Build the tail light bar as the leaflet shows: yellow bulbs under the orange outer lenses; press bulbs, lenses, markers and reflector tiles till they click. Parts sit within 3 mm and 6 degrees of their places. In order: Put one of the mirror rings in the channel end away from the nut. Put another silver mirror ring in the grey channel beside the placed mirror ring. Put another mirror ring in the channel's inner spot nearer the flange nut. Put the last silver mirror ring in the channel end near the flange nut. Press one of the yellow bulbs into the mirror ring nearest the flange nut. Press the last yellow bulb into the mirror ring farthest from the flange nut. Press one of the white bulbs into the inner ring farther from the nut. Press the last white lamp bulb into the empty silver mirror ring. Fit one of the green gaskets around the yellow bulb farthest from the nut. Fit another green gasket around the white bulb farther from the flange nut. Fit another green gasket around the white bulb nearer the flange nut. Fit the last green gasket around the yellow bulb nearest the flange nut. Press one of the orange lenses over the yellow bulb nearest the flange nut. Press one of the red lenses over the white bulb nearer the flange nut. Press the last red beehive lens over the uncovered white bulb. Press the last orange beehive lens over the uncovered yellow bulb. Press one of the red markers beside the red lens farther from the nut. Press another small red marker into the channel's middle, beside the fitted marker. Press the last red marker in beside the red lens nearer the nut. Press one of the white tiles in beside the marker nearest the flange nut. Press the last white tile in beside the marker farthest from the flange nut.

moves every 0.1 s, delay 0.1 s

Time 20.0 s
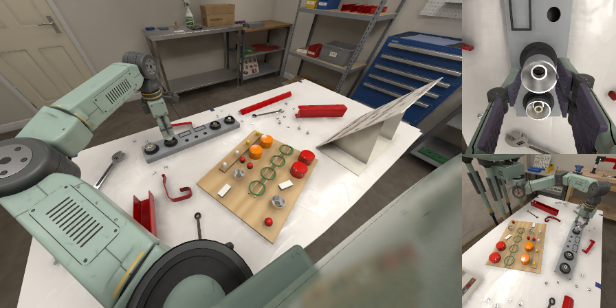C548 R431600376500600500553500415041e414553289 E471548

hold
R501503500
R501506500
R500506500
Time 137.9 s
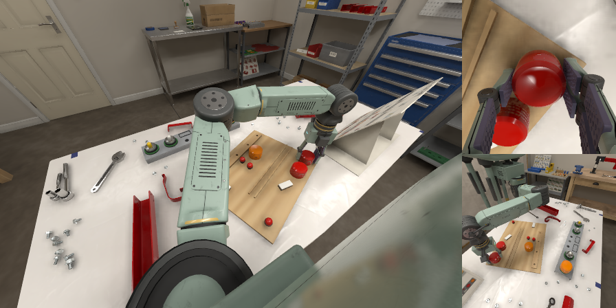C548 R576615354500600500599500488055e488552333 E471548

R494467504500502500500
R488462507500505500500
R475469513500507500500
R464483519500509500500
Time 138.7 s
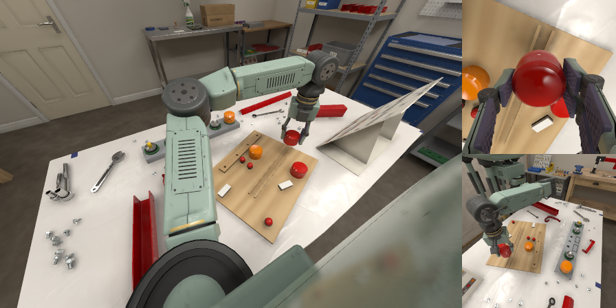C548 R556597365501600500595499469055e473546330 E471548

R455501524500513501500
R456501524500513500500
R454500525500513500500
R454500525500513500500
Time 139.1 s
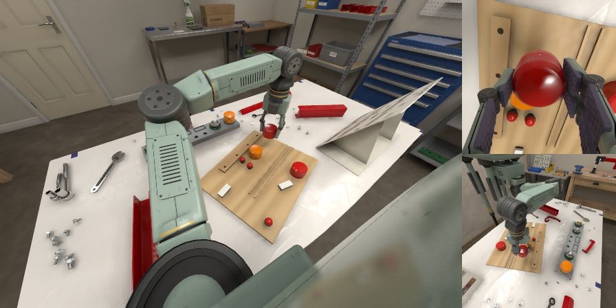C548 R536597376500600500587500452055e461548327 E471548

R455500524500512501500
R456500524501512501500
R455500524501513500500
R455500524500513500500
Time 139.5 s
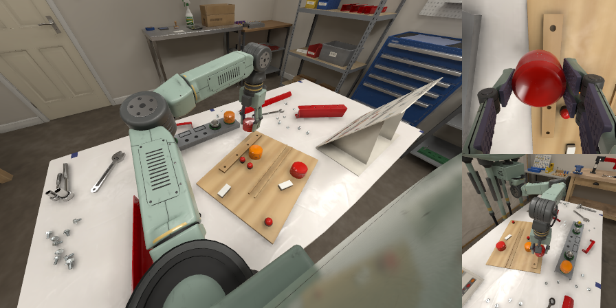C548 R516597387500600500577500436055e452551324 E471548

R455500524500511500500
R455500524500511501500
R456501523501510501500
R458502523501510500500
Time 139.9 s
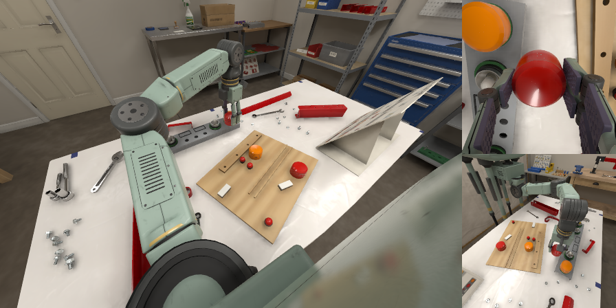C548 R496597397501600499563499423055e448553323 E471548

R464506520500508500500
R473510515500505501500
R486515508501503501500
R496517502
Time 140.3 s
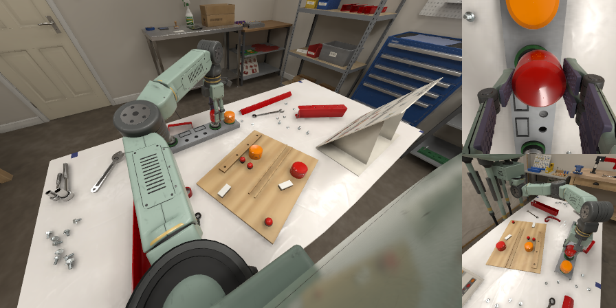C548 R480600406501600499554499416055e448555323 E471548

R501511500
hold
hold
R500500500
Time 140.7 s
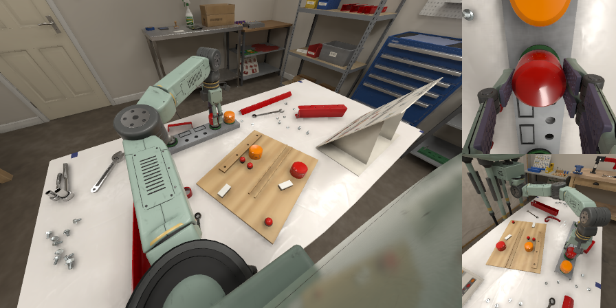C548 R479604406500600500553500415055e447557323 E471548

R500501500
R500503499
R500505499
R500506500
R500505500
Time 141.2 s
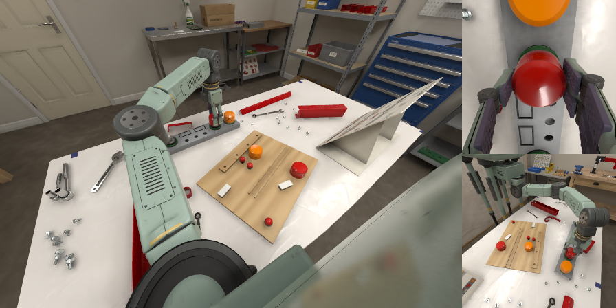C548 R479605406500600500553500415055e446558323 E471548

R500505500
R500505500
hold
hold
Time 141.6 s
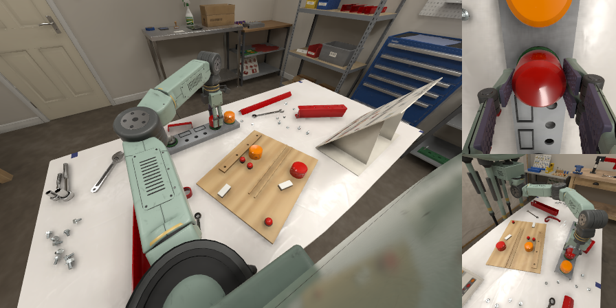C548 R479607406500600500553500415055e446559323 E471548

R499502499
R499501499
hold
R501501500
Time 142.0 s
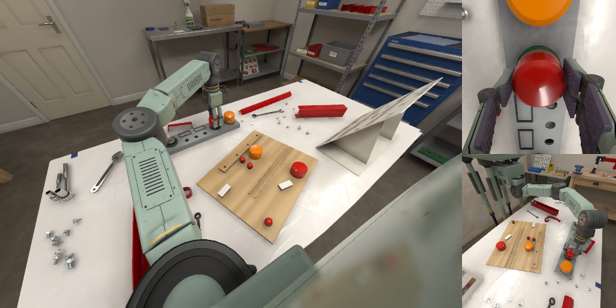C548 R479607406500600500553500415055e445559323 E471548

R501500500
hold
R500500501
R499500501
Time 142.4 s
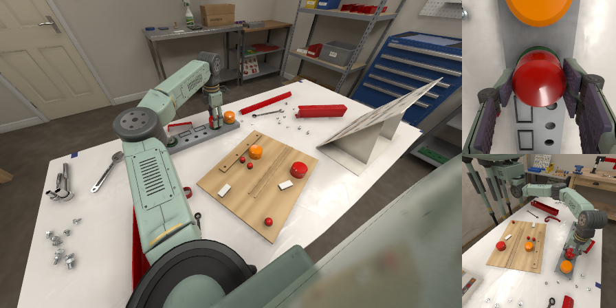C548 R479608406500600500553500415055e446559323 E471548

hold
R500501500
hold
R500501499
